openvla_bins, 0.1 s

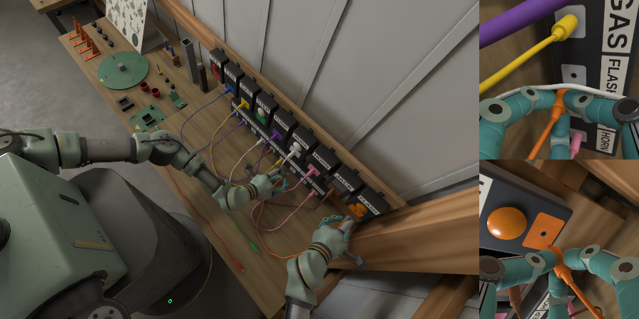R 323 191 719, 69 -36 63, -33 61 72, 8, tips 0 -11 144, 11 6 144, -10 5 145. L 167 70 900, 80 -26 53, 7 -85 -53, 7, tips 0 12 145, 10 -6 145, -10 -5 145. Base. Camera 894, 2 -41 -91

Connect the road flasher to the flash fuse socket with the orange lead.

131 126 129 126 124 130 43 128 128 128 128 128 128 128 128 128 130 127 129 130 130 125 51 128 128 128 128 128 128 128 128 128 128 128 128
